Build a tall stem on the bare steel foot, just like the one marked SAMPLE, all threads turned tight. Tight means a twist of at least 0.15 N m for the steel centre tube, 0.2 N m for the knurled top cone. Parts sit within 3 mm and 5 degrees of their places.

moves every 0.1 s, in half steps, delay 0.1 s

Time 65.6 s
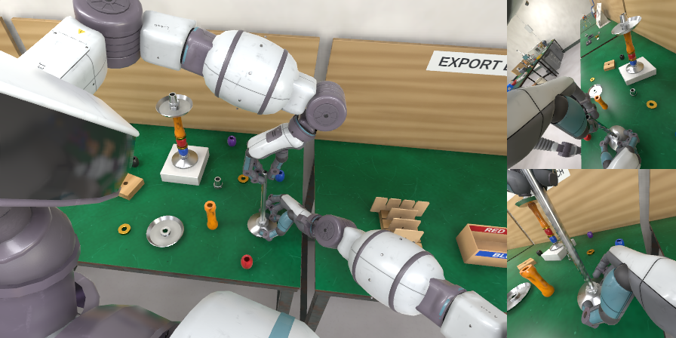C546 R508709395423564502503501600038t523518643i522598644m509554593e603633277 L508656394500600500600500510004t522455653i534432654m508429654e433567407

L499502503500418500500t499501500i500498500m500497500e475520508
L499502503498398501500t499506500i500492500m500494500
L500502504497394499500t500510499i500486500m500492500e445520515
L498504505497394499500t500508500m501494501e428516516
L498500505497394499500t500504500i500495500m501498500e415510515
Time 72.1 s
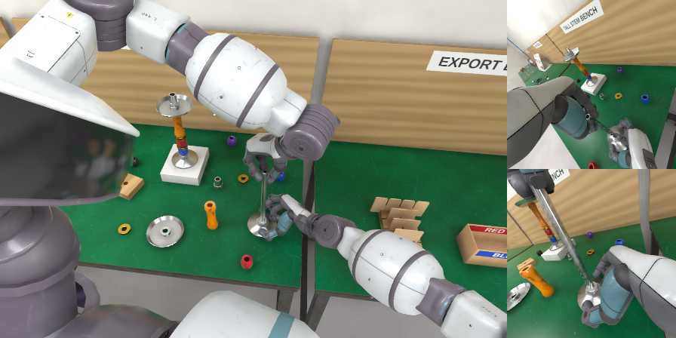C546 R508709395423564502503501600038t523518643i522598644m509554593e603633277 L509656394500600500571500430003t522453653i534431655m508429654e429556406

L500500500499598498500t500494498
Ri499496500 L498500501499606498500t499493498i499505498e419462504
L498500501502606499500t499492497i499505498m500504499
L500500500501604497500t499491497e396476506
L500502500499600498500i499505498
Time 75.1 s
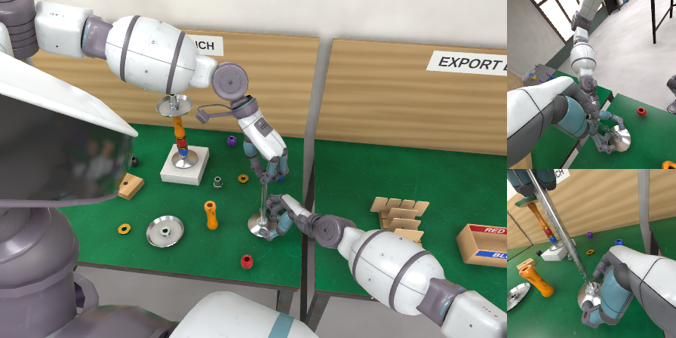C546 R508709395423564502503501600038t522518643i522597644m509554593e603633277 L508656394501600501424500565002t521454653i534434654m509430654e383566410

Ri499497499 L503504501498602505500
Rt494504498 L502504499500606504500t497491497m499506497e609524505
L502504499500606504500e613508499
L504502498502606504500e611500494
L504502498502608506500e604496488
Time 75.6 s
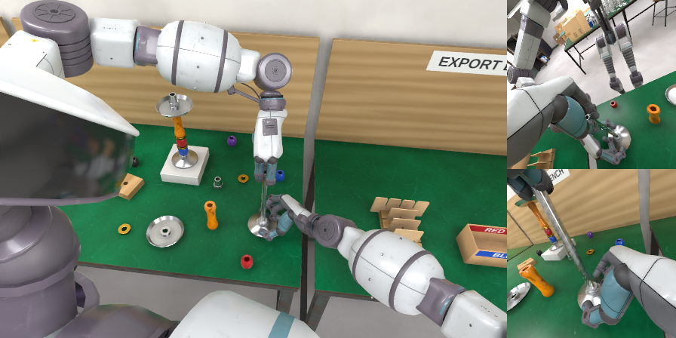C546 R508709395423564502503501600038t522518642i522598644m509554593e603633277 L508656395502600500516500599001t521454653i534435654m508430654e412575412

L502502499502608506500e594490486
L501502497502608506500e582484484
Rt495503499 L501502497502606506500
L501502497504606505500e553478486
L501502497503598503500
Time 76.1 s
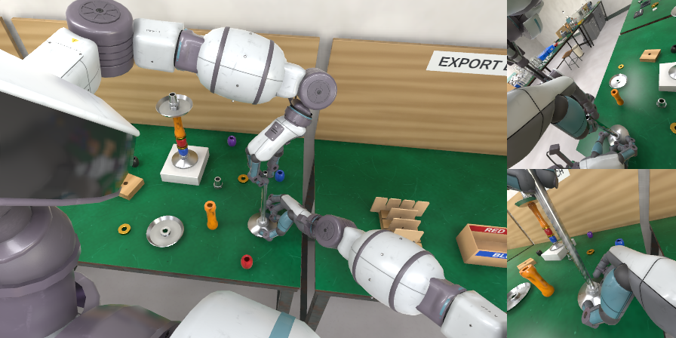C546 R508709395423564502503501600038t522518642i522598644m509554593e603633277 L509656394502600499591499541001t521454653i534434654m508431654e430571408

L499502498502560504500e521482493
Ri499496501
hold
hold
Rt494504499i499496500 Lt498493498i499501499m500503498
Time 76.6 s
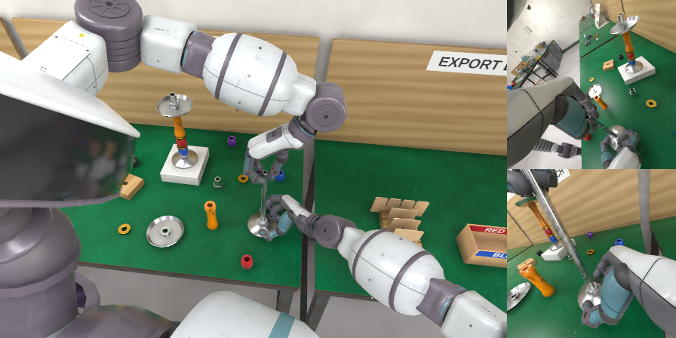C546 R508709395423564502503501600038t523518642i522598644m509554593e603633277 L509656394500600500600500506001t521454653i534434654m508431654e433569407

L498502501501498502500t499498500i500501500m500501500
L498502501501492502500t500501500i500499500m500499500
L498502501500480500500
L498502501500446500500t500501500i500499500m500499500e489518505
Rt494504499 L499502503500412500500i500499500m500499500e475524508
Ri499497500 L499502503498398501500t500503500i500497500m500496500e457524512
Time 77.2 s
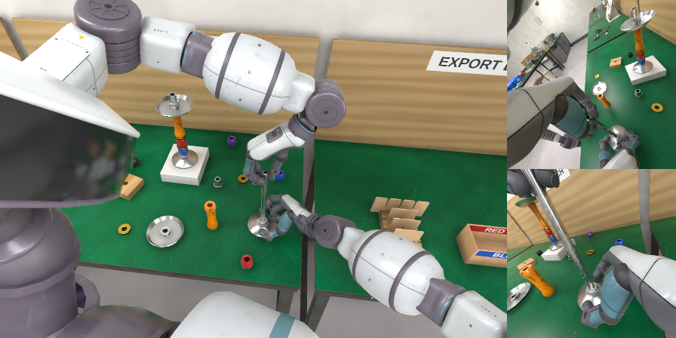C546 R508709395423564502503501600038t522518642i522598644m509554593e603633277 L508656394500600501594499534005t521456653i534432655m508429654e430572408

L497502503497394499500t500507499i500490499m500493500e441522514
L497502503497394499500t501510499i501485500m500492500e426516514
L497500503497396499500t501506500i499489500
L497502503497396499500t500502501i499496501m501497501e403510511
L497502503497394499500t500499501e397496507
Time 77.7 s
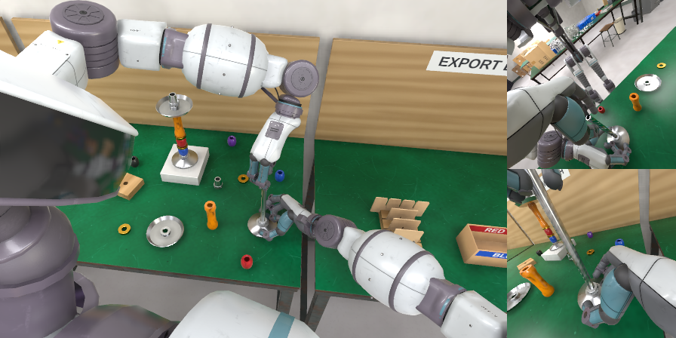C546 R508709395423564502503501600038t523518643i522598644m509554593e603633277 L508656394499600501525499597025t521465653i534418654m508421654e411576412

L497500503498396496500i500502500
L498500501498398496500e390486497
Ri499497499 L498500501498400496500
L498500501498404496500e416458488
L498500501498414496500
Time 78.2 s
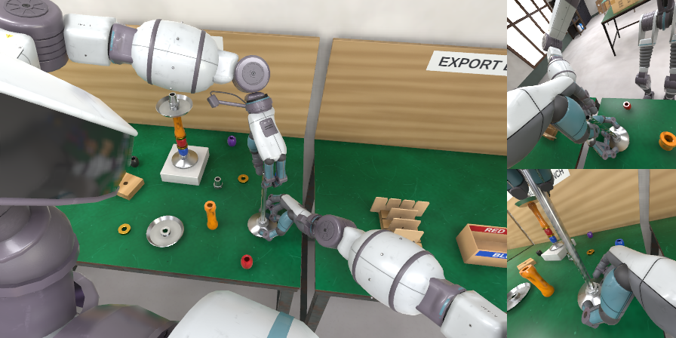C546 R508709395423564502503501600038t523518642i522598644m509554593e603633277 L508656394498600501442499581024t521464653i534420655m509420655e390572411

Ri499497500 L500498500500424496500e464424483
L501500497500438496500
L501500497501454497500
L500504500500462500500e522414480
L501502502500464500500
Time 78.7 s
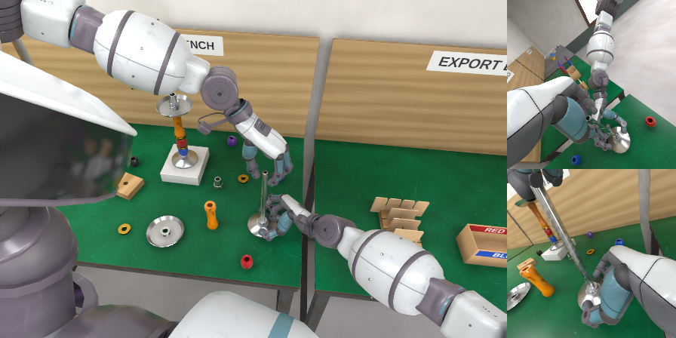C546 R508709395423564502503501600038t523518642i522598644m509554593e603633277 L508656393500600500403500526024t521464653i534420655m509420655e383548406

L503500501502466499500
L502502499502470499500e561400465
L499500498500476500500
L497504499498476501500e496500500
Rt494503500i499496500 L500500504498476501500
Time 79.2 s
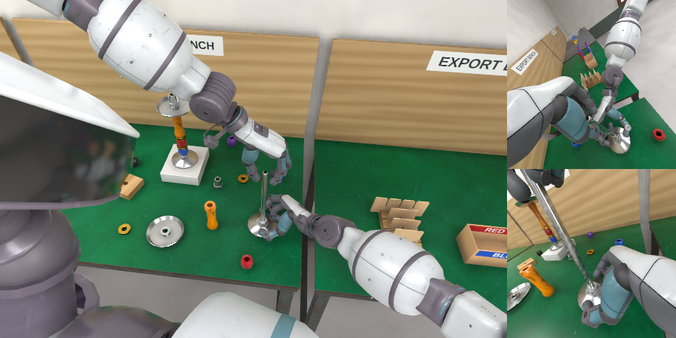C546 R508709394423564502503501600037t523519642i522598644m509554593e603633277 L508656393500600500400500498024t521464653i534420655m509420655e393530401

L500502504500476500500
L502502504500476500500
L503502503500472500500
L503502501500454500500e479558518
L501502502500432500500
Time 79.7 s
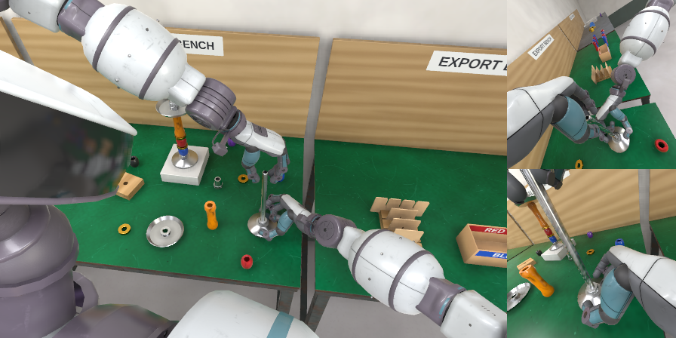C546 R508709395423564502503501600038t523518643i523598644m509554593e603633277 L508656393499600500404499472024t521464653i534420655m509420655e385544405

L503500503500420500500e519548518
L503502503502418499500e548528514
L504502500502444499500
L504504498501476502500
L500502500501496502500
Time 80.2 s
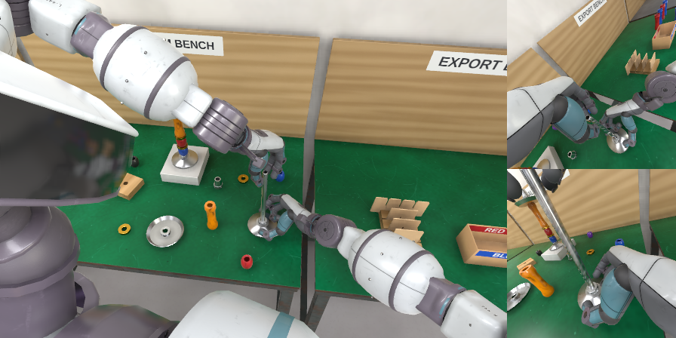C546 R508709395423564502503501600038t523518643i522598644m509554593e603633277 L508656393501600500437500422024t521464653i534420655m509420655e392552408

hold
Lt500498500i500501500m500502500
Lt500495500i500504500m500505500
Rt494504499 Lt500495500i500505500m500506500
L499502503t500495500i500505500m500506500
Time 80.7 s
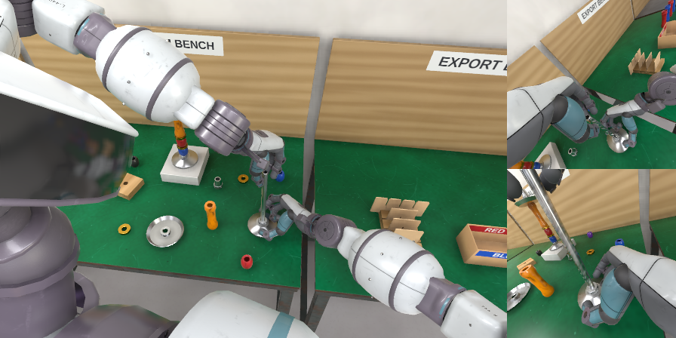C546 R508709395423564502503501600038t523518643i522598644m509554593e603633277 L508656393500600500437500422018t521461653i534422655m509423655e392552408

L499502503500502500500t500495500i500505500m500506500
L499502503t500495500i500505500m500501499
L499502503500502500500t500495500i500505500
L498502501500504500500t500495500i500505500
Lt499500500i500505500
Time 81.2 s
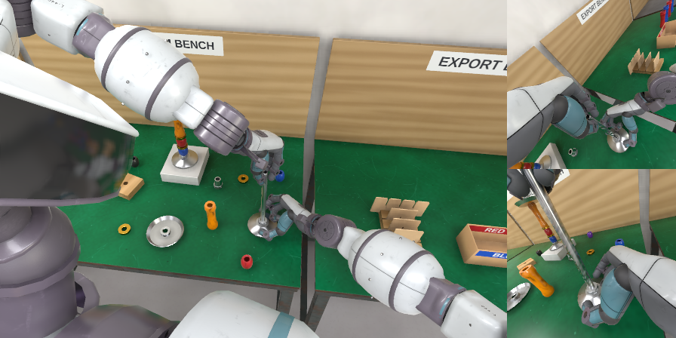C546 R508709395423564502503501600038t523518642i522598644m509554593e603633277 L508656393500600500436500423007t522455654i534429655m509426655e391552408

L501502502498502501500t500499500
L502502504498504501500t500495498i499502499m499503499
L501502502500510500500t501490497i499503498m499505498
Ri499497500 L499502503500518500500
L500502504500540500500e469486494
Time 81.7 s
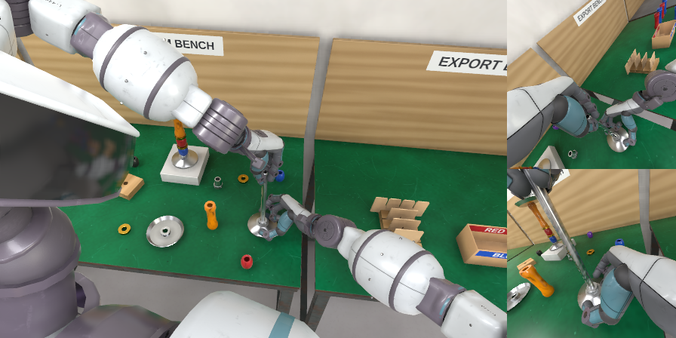C546 R508709395423564502503501600038t523518642i522598644m509554593e603633277 L507656393500600500431500428003t522452653i534432654m509427654e389552408

L500502504500564500500i499503499
L499502503500574500500t500491497i499504499m500504499e471456484
L500502504498574501500t499490497m500505499
L502500504498562501500i499505498m500505498
Ri499497501 L503500503499542498500t498491497
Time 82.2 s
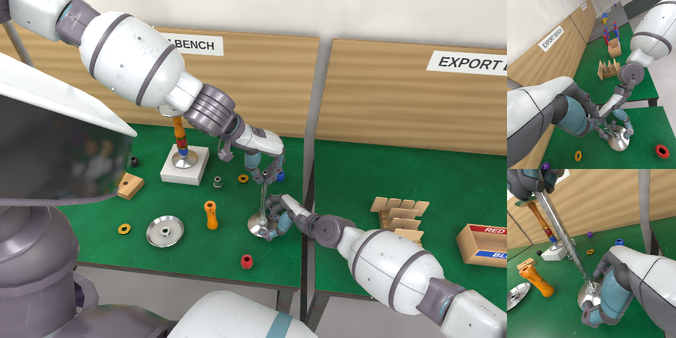C546 R508709395423564502503501600038t523518642i522598644m509554593e603633277 L507656393499600501402499478000t523450653i534433654m508427654e386538404

L503500503497528499500
L501500502498524501500t498490496i499503499e551438476
L503500503500522500500
Ri499497500 L504500505500522500500t498492497i499502499m501503499
L504500505500522500500t498491497m500504498
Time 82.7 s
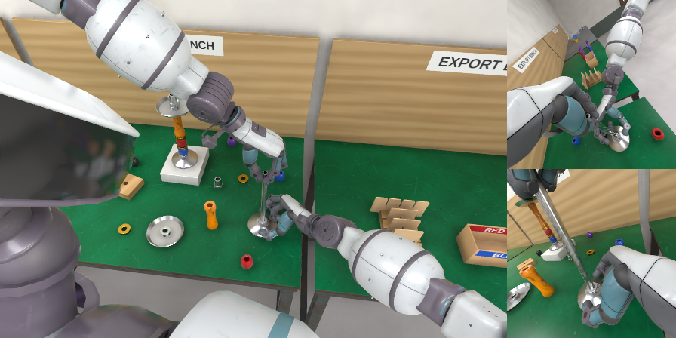C546 R508709395423564502503501600037t522518642i522598645m509554593e603633277 L507656394500600501400500504000t523451653i534434654m508428654e393530400

L500502504500528500500t498489496
L500502504500538500500t497489496e439616535
Rt494503499 L502500504498546501500i499503499
L502500504498552501500
L502502506498564501500e500596520
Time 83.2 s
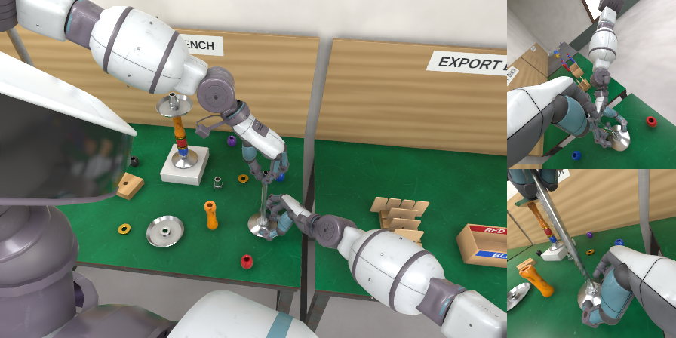C546 R508709395423564502503501600037t522518643i522598644m509554593e603633277 L507656394500600501405500532000t523451653i534433654m508428654e382552407

Ri499497499 L502502506499576503500
L503502503499586503500e555566516
L503502503501592502500
L503502503501596502500e589536510
Ri499497500 L503502501500600504500e605522505
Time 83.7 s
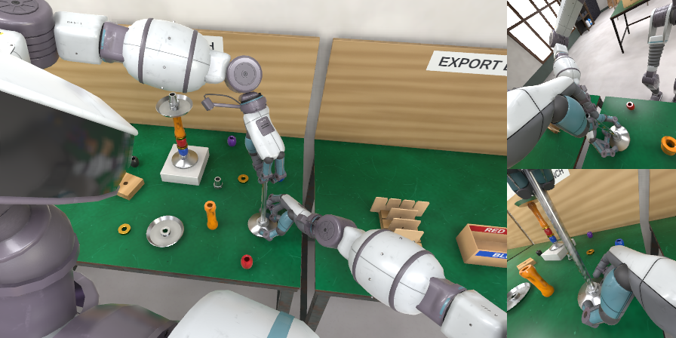C546 R508709395423564502503501600038t523518642i522598644m509554593e603633277 L507656395501600501457500590000t523451653i533433654m508428654e394574412

L504502500500604504500t496491497m501505498e611510500
L504502498502604504500
L504502498502602506500e602486489
L502502499502602506500e598470484
L502502499504604505500e586472483
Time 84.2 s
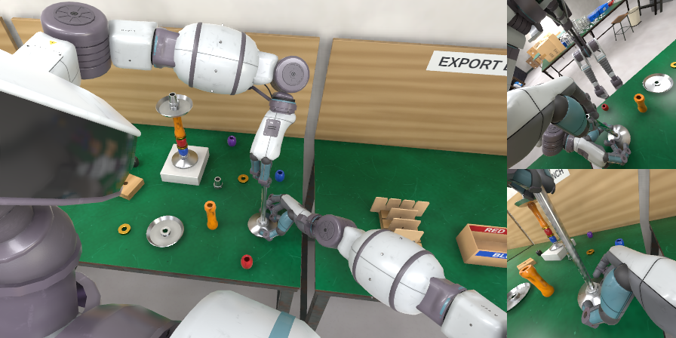C546 R508709395423564502503501600038t522518642i523598644m509554593e603633277 L508656395502600499548500588000t522452653i533434654m509428654e421573410

Ri499497501 L501502497504604505500e569480483
L501502497504604505500e555478485
L499502498503598503500
L499502498503564503500e523486492
L498502501503526503500
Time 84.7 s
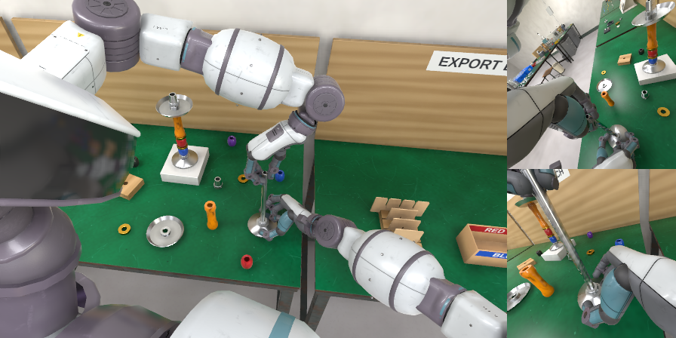C546 R508709395423564502503501600038t522518642i523598644m509554593e603633277 L509656394501600499598499522000t522452653i533434653m509428653e432569408

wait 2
Lt497491497i500501500m500503499
Lt499497499m500501500
Lt500501500i500499500m500499500
Ri498498500
Lt500501500i500498500
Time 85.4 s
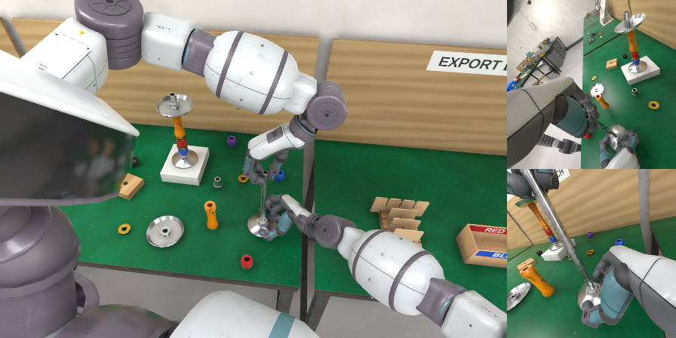C546 R508709395423564502503501600038t522518642i523597644m509554593e603633277 L509656394500600500599500511003t522454653i534434654m509427654e433567407

Lm500498500
Lt499502500i500497500m500497500
Lt499507499i500492500m500493500
Lt499512499i501486500m500490501
Lt499514499i499483500m500488501
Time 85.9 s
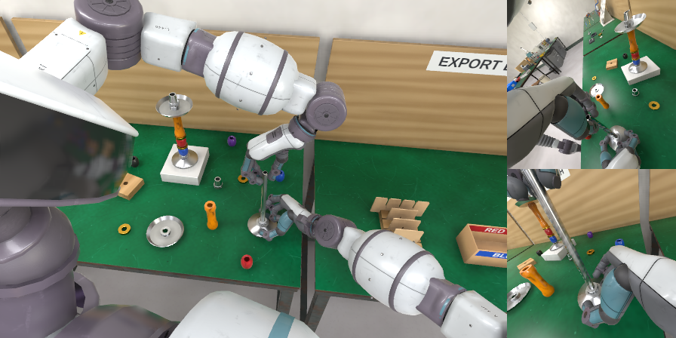C546 R508709395423564502503501600037t522518642i522598644m509554593e603633277 L508656394500600500599500511018t522461653i534425654m509420654e433567407

Lt500512500i499486500m500488500
Li499493500m500493500
Li500498501m500497500
Ri499498499 Lm500501501
Lm500502500
L501500502
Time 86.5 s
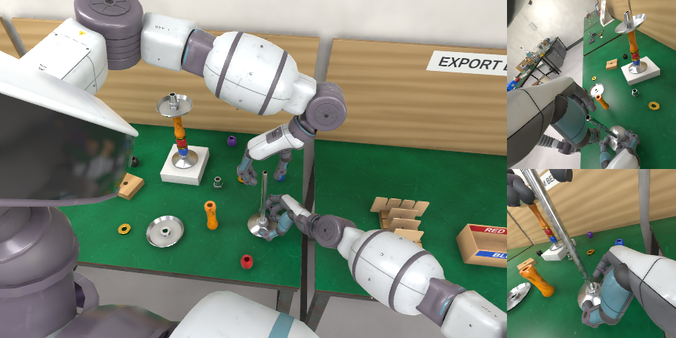C546 R508709395423564502503501600037t523519642i522598644m509554593e603633277 L508656394500600500599500511042t521473653i533412655m509410655e433567407

hold
Rt494503500 L502498504
L502498504
L501490502
Ri499497501 L501478502
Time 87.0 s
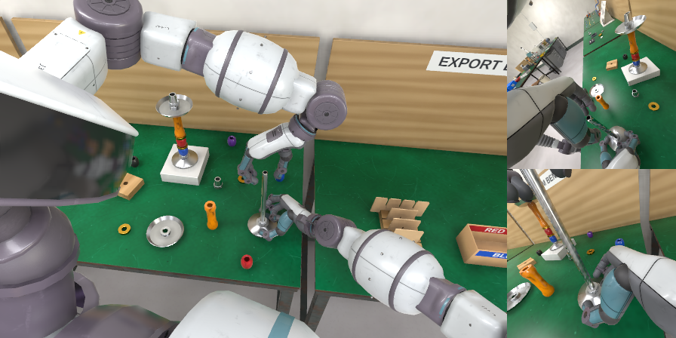C546 R508709395423564501503502600038t523518642i523598643m509554593e603633277 L508655394500600500599500511041t521473653i533412655m509411654e433567407

L501464502e495476498
L501456502e497472497
L501460502e495476498
L501474502e493484499
L502486504
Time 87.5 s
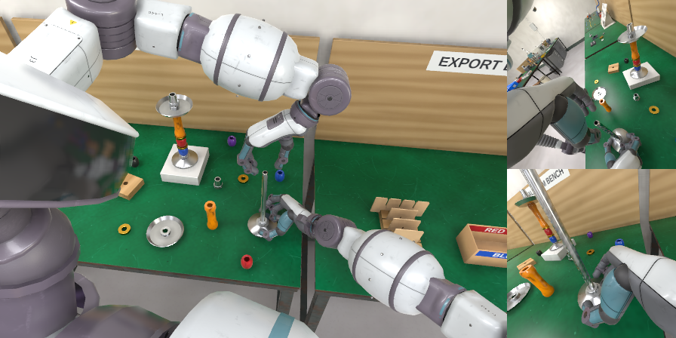C546 R508709395423564502503501600037t523518643i522598644m509554593e603633277 L508645394500600500599500511041t521473653i533412655m509411654e431561407

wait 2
L501502502
hold
Rt494503499 Lt500503501i500495501m500504498
Lt500515503i497482503m498519486
Lt500525502i495468501m498533463
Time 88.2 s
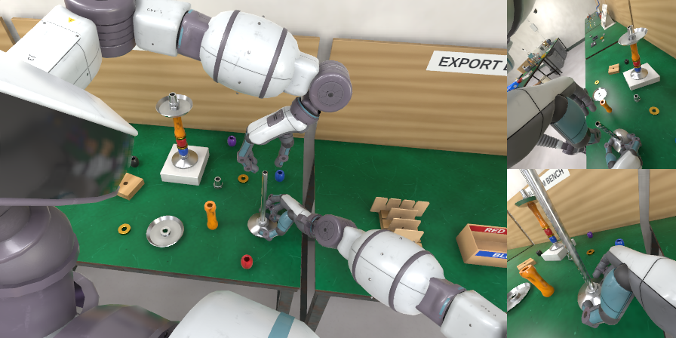C546 R508709395423564502503501600038t523518643i522598644m509554593e603633277 L508644394500600500599500511042t521473653i533411655m509412654e431561406

Lt500535498i491468497m500528450
Lt500527496i491477495m501514456
Li493489496m501504479
Lm501502492
Ri499498499 Lm500500496
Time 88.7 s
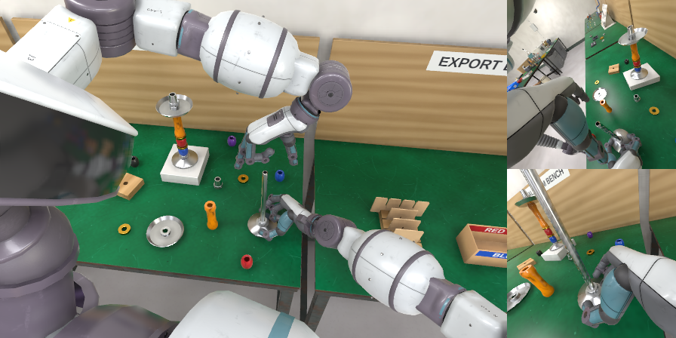C546 R508709395423564502503501600037t523518643i522598644m509554593e603633277 L508644394500600500599500511083t521512652i522371653m508446597e431561406

hold
hold
hold
hold
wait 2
R504500498t498503496i500496496 L481496502500486500500t500492502i500509502e485478500
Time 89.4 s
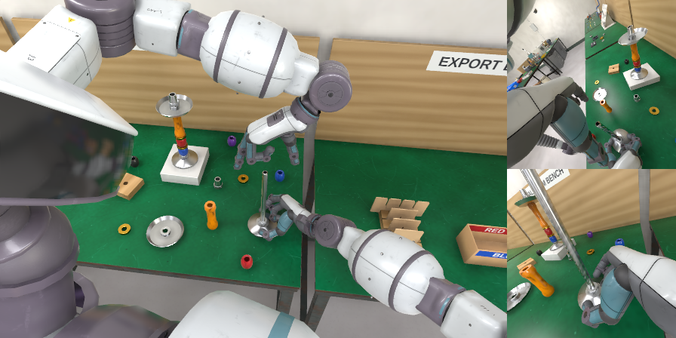C546 R508709395423564501503502600038t523519642i522598643m509554593e603633277 L508644394500600500599500511085t521513652i521371653m508446593e431561406

R510484498t501505492i502494492 L460490502500468500500t500489502i500512502e463458501
R530466500t502504492 L429478502500448500500t500486501i500514501e427460507
R548456501t502502497i500500499 L409470500500434500500t500487500i500512500e394474513
R558464512499498494500t501502501i500498500m500500498 L395470499500426500500t500490500i500511500e375484512
R555470533500496485500t501500500i500499499m500500499 L395468499499424503500t500490500i500510498e363488506
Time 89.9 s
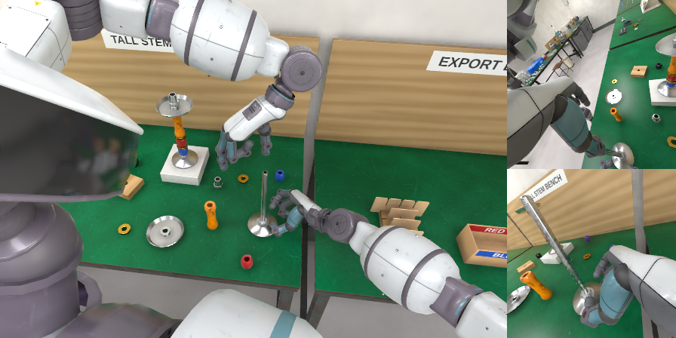C546 R517701396425566501503502600030t523523635i524593637m509554593e606628273 L490638394500600502583499556058t521496653i522390654m508446593e410552408

R539484551499494477500t500500501i500499499 L395474499497424503500t500492498i500511492
R522492567500494470500t500503500i500498499m500500499 L399472502498426501500t501490492i502510487
R509502572500494465500t500506499i501495498m500500496 L399476502498424501500t502489485i503509484
R506500576502494464500t501507498i501494498 L398480500496422502500t503490482i502503492e343508469
R507498577502492464500t501498498i500502500m500500502 L403492498496422502500t501495490i501504494e348512461
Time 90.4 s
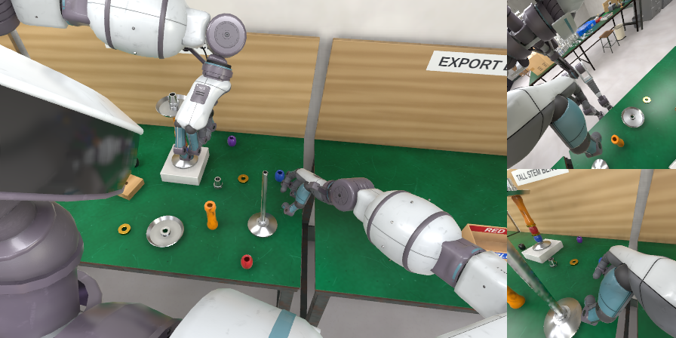C546 R525700413445583498498501600022t524529635i525587634m509555589e605620290 L463631394497600501526499596033t524479640i524406638m508446593e369552404

R509500577502492464500t500496499 L410502497496424502500t500496494i499500501e352516450
R509502577504494463500e482484545 L415516500496424502500t500495497i500502500m500500499e357526442
R508504575504494463500e467488575 L420530502498424501500t500501499i500500498e363534435
R506508574502492464500e464486579 L426546501498424501500t500502502i500500499e372546429
R506496576505492465500e462480573 L431552501498424501500t500499502i500503499m500500498e380546423
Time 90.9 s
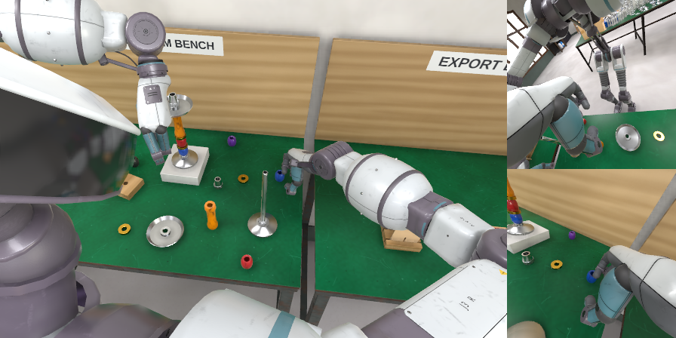C546 R529700433474597497490501600028t524525634i525591635m509554593e596615311 L440636394496600498456500590029t524476634i524408636m508446592e332559388

R504506555503494472500e466490554 L435570500496424500500t500501500i500499500m500500501e389556419
R503502538505498481500e476494536 L442580501497424499500t500497499i500503499m500500499e396568416
R503502518503500488500 L447588499500426500500t501496498i501504498m500500496e408568413
L447594499500426500500t501494499i501506498m500500496e417562409
L448594501499424498500t500501499i500498500m500500502
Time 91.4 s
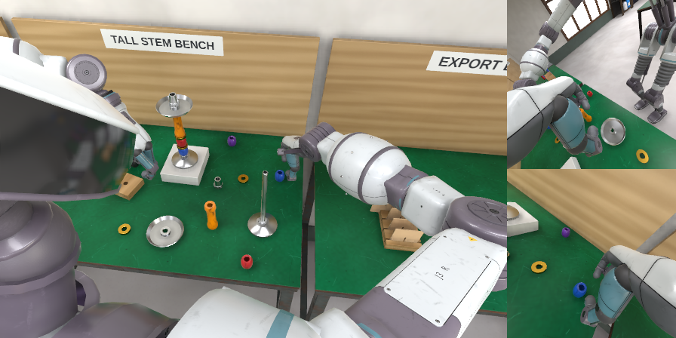C546 R530701442490599499488500599028t524525634i525591635m509554593e591613320 L425658394498600493408501540023t524472634i525412635m508446589e306575366

L447596499499424498500
L445596500499424498500
L447594499500426500500t500502500
L452586499502434499500
L458576498502442499500
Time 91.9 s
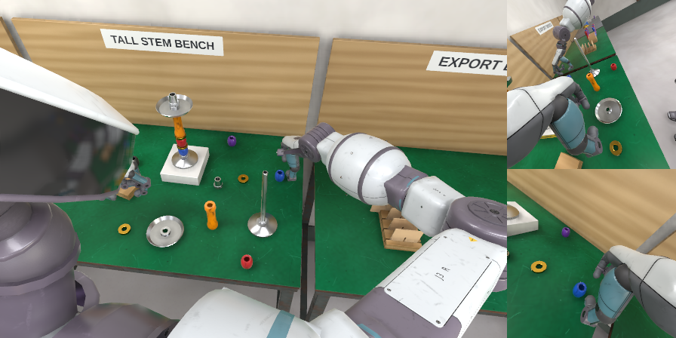C546 R530701442490599499488500599028t524525634i525591635m509554593e591613320 L411683394504600491404501472028t524475633i525408635m508446593e292586343

L462568499502446499500
L467562499502452499500
L470556500500458500500
L470554500500458500500
L473550498500462500500
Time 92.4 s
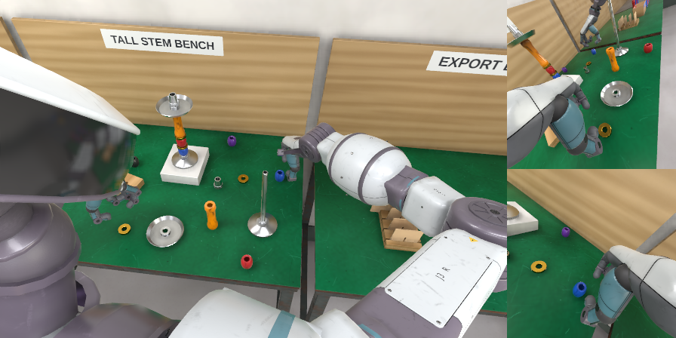C546 R530701442490599499488500599028t524525634i525591635m509554593e591613320 L404697394508599492423501436028t524475633i525408635m508446593e289588337

L475544498503466501500
L483530501503476501500
L494512501
hold
hold
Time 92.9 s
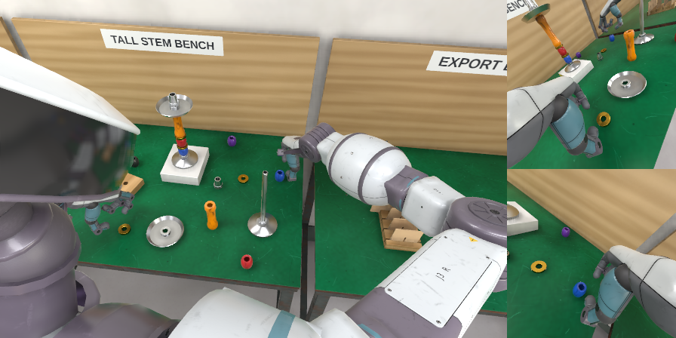C546 R530701442490599499488500599028t524525634i525591635m509554593e591613320 L399705393510599495439502421028t524475633i525408635m508446593e289589337

hold
hold
hold
L497500499
hold
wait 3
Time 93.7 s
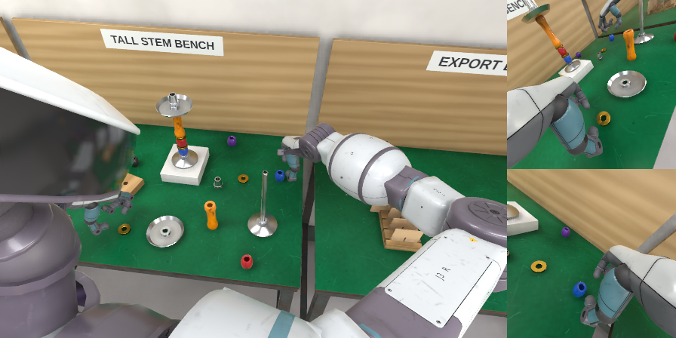C546 R530701442490599499488500599028t524525634i525591635m509554593e591613320 L399705393509599495439502421028t524475633i525408635m508446593e289589336

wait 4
Re498528490
Re494554481
Re491562478
Re487560480
Re483562481
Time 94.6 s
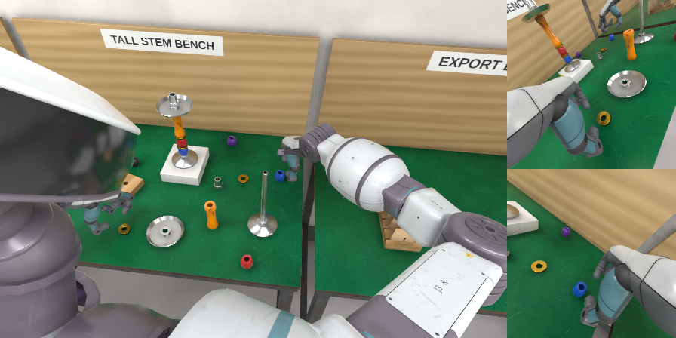C546 R530701442490599499488500599028t524525634i525591635m509554593e589625316 L399705393509599495439502421028t524475633i525408635m508446593e289589336

Re481562482
R501500502e478560483
Re474558485
Re472558486
Re468558486
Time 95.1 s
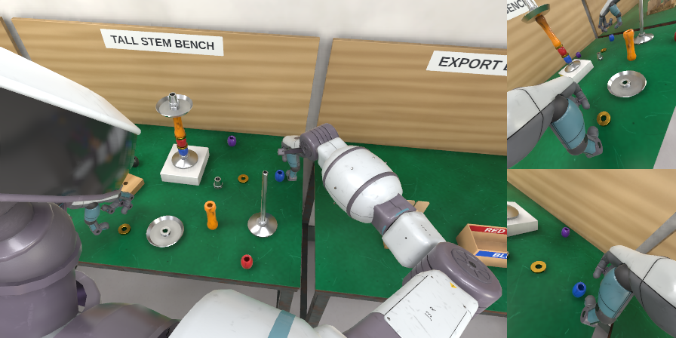C546 R530701442489599499488500599028t524525634i525591635m509554593e583641311 L399705393509599495439502421028t524475633i525408635m508446593e289589336

Re464558487
Re463556490
Re461554491
R500500500
Re488510498
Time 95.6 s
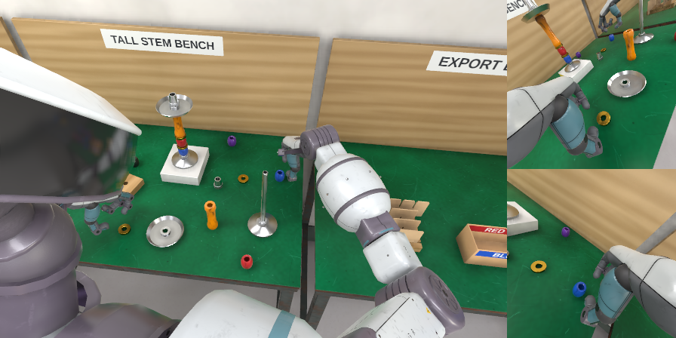C546 R530702442489599499488500599028t524525634i525591635m509554593e574654309 L399705393509599495439502421028t524475633i525408635m508446593e289590336

hold
hold
hold
R500500500500500504500
R500504500498500512500
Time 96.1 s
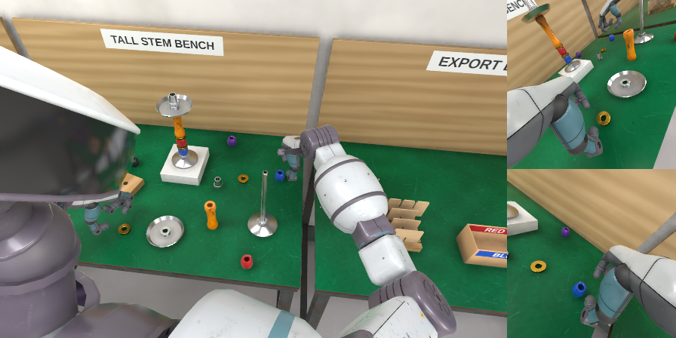C546 R530701442488599499488500599028t524525634i525591635m509554593e573655308 L399705393509599495439502421028t524475633i525408635m508446593e289589336

R502506499498500520500
R500508500497498528500
R499512498496498532500
R499514498497500534500
R499514498495500535500
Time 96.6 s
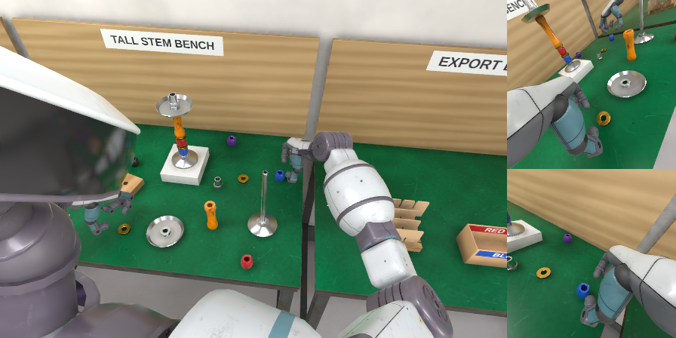C546 R529704442464593496487500599028t524525634i525591635m509554593e572658307 L399705393509599495439502421028t524475633i525408635m508446593e289589336

R498510501497500534500
R498510501497500529500
R497514499497500523500
R490516498497500514500
R483522496
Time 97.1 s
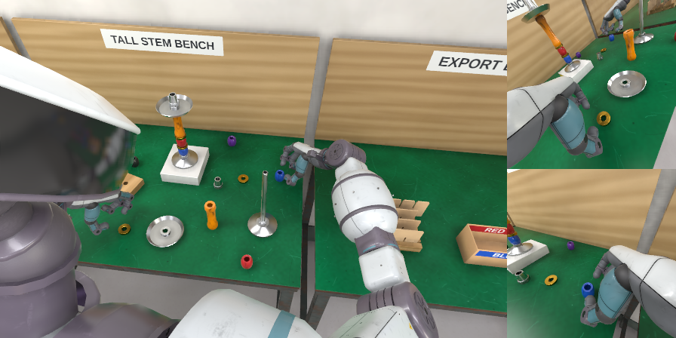C546 R527707441443582493487500599028t524525634i525591635m509554593e567661307 L399705393509599495439502421028t524475633i525408635m508446593e289589336

R481524497
R484522498
R490514498
hold
hold
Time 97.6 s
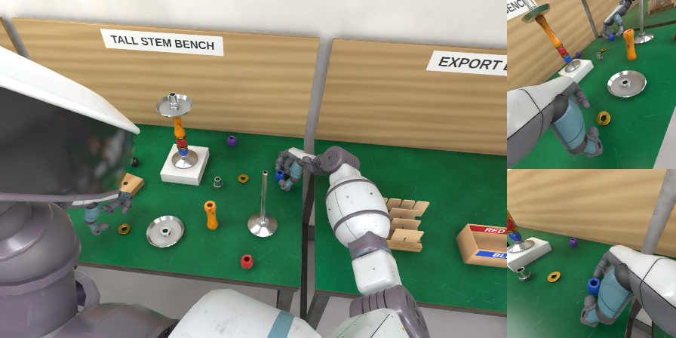C546 R523711441443582493487500599028t524525634i525591635m509554593e565663306 L399705393509599495439502421028t524475633i525408635m508446593e289589336

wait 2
Rt500504500i500496500
Rt500505500i500495500
Rt500505500i500495500
Rt500503500i501495500
Rt500502500i501495500
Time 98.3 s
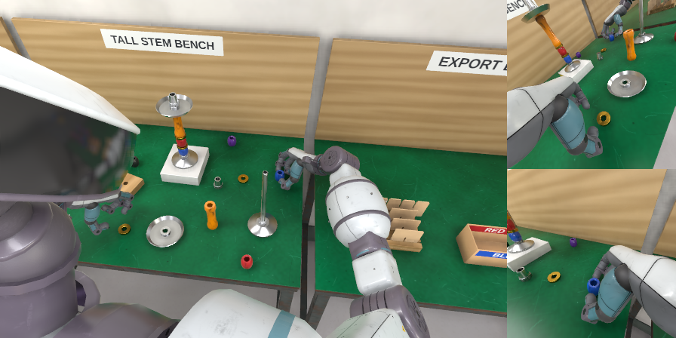C546 R523711441443582493487500599020t524530634i525586635m509554593e565663306 L399705393509599495439502421028t524475633i525408635m508446593e289589336

Rt500502500i501495500
Rt500502500i500495500
Rt500503500i500499500
Rt500500499i500499499
Rt500502498i500497498m500500498
